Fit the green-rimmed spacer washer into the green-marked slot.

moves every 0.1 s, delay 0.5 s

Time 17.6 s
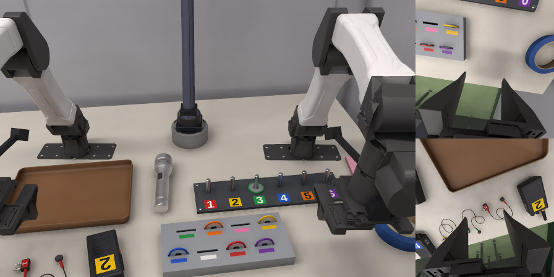C535 R411632370501600502600499499075 L558631368499600501600501499075

hold
L497501504498501500500
L491502512495502501477
L483504524491504502500
L474505535486506503500
L469507544483508503500
L469509549483508502500
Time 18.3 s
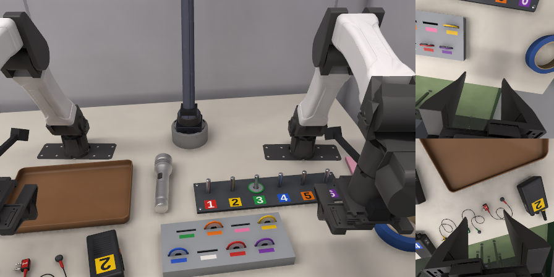C535 R411632370501600502600499499075 L558631368499600500600501498075

L469512551483508502500
L469514550483508502500
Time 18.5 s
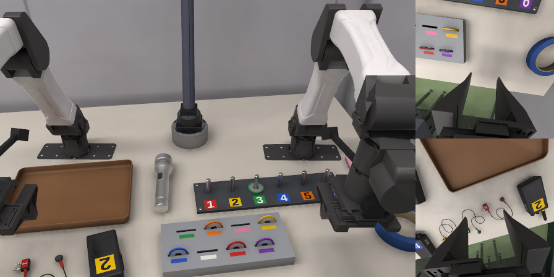C535 R411632370501600502600499499075 L556632371498600498600502497052

L470513549484508502500
L470512548484508502500
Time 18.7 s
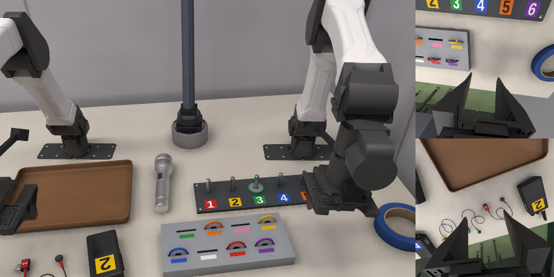C535 R411632370501600502600499499075 L551633378496599488600503492052

L475510541486507502500
L483509529489505501500
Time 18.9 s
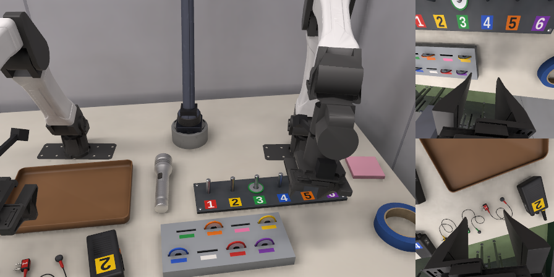C535 R411632370501600502600499499075 L544635388494597477599503485052

L490506516493503500500
L496503507
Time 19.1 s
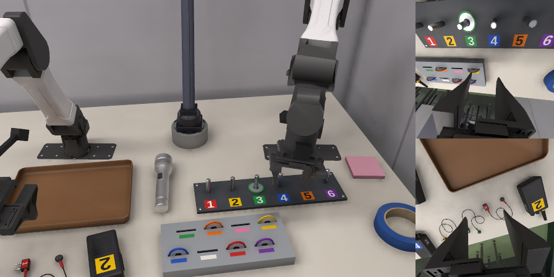C535 R411632370501600502600499499075 L538637397490594467598503479052

hold
L500501500
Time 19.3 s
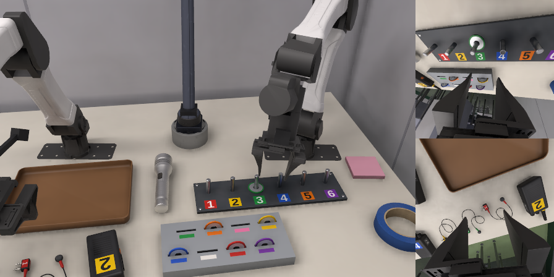C535 R411632370501600502600499499075 L532639407486590458596502473052

hold
L499507500499499500500
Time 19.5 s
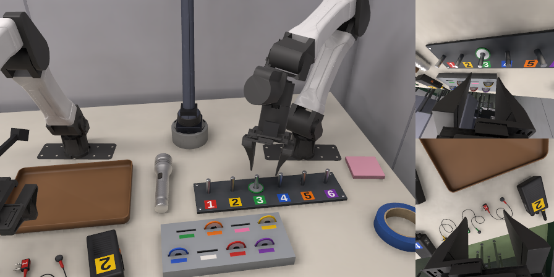C535 R411632370501600502600499499075 L529641412485587453595501470052

L498516501498499498500
L497523501498499497500
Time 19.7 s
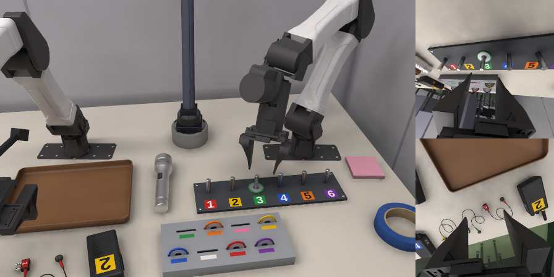C535 R411632370501600502600499499075 L528641413484587452595500469052

L496525501498499497500
L496522501497499498500
L497517501
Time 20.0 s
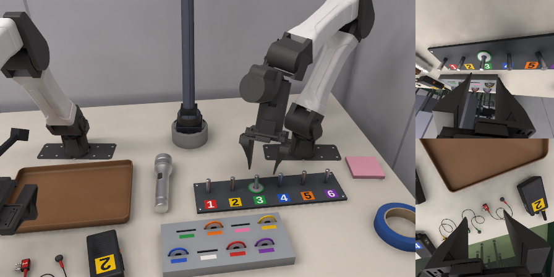C535 R411632370501600502600499499075 L528641413484587452595500469052

L499513500498500499500
L500510500
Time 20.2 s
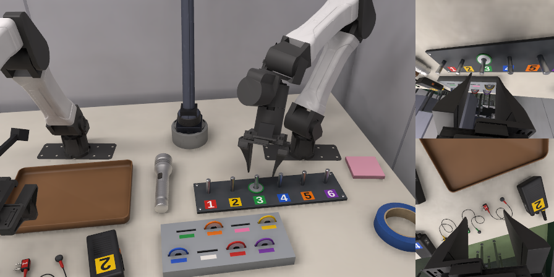C535 R411632370501600502600499499075 L527645413486586451595498469052

L500508500
L500507499
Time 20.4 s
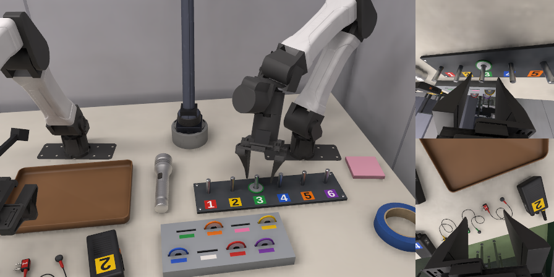C535 R411632370501600502600499499075 L526648413487586450595497470052

L501507499
L501507500
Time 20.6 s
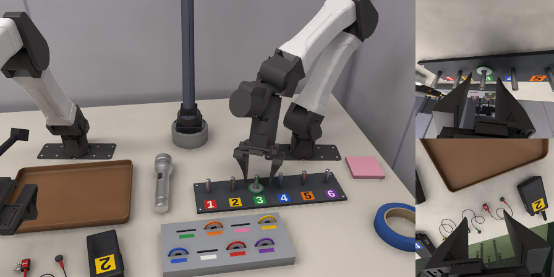C535 R411632370501600502600499499075 L526651413487585449595496470052

L501507500
L501508499
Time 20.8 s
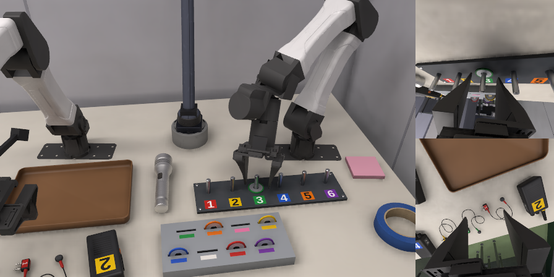C535 R411632370501600502600499499075 L526652413487585448595496470052

L501509500
hold
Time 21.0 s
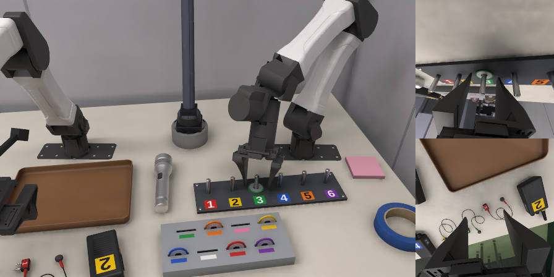C535 R411632370501600502600499499075 L526653413488585448595496470052

hold
L501509499500500499460
L501509499500500499460
L503509501500500499460
L504509502501500498490
L504509502501500498490
